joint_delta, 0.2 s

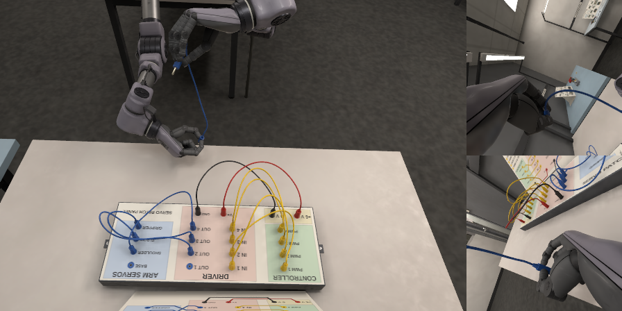R joints 45 -5 59 60 -82 36, 646 3 79, -38 91 -16, 85 27 -46, 0, tips 16 35 109, 22 55 110, 5 45 63, -12 43 56, -28 40 51. L joints 77 -9 63 59 -85 -67, 713 -26 428, 51 -52 -68, 15 84 -53, 5, tips 15 -36 124, 21 -56 125, 5 -55 125, -11 -50 122, -29 -52 109. Torso joints 354. Base. Camera 1287 73 839, -61 3 -79, -1 100 4

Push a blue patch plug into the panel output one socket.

R500499498498502501499t500499500i500501500m500499501r500499501l500500500 L503499497500504499495t503485494i499512495m500506497r499499500
